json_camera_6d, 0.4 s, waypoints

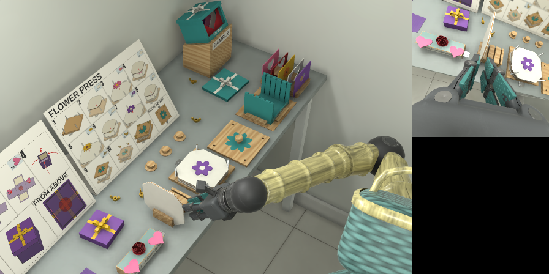R -30 190 1497, -57 24 79, 55 -61 58, 14. Base. Camera 2143, 0 -69 -72
{"arm": {"position": [-0.030, 0.190, 1.497], "rotation": [-0.617, -0.758, -0.212, 0.546, -0.607, 0.578], "gripper": 0.014}, "base": [0.000, 0.000, 0.000]}

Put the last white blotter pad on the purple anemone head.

{"arm": {"position": [-0.054, 0.199, 1.531], "rotation": [-0.614, -0.763, -0.202, 0.553, -0.598, 0.580], "gripper": 0.014}, "base": [0.000, 0.000, 0.000]}
